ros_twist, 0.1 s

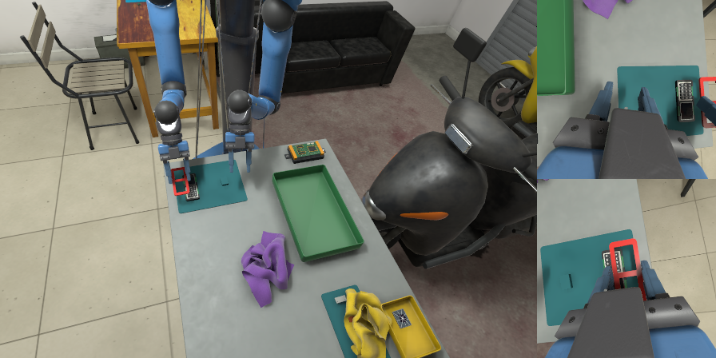R 565 32 882, 49 32 -81, 54 -84 0, 50. L 478 220 915, 53 21 -82, 36 -93 0, 47. Base. Camera 1146 443 1741, -62 -11 -78, -28 96 8

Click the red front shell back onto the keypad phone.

right_twist: {linear: {x: -0.042, y: 0.074, z: -0.050}, angular: {x: 0.00, y: 0.00, z: 0.00}}
right_gripper: {position: 0.041}
left_twist: {linear: {x: 0.000, y: 0.000, z: 0.000}, angular: {x: 0.00, y: 0.00, z: 0.00}}
left_gripper: {position: 0.047}
cmd_vel: {linear: {x: 0.000, y: 0.000}, angular: {z: 0.00}}
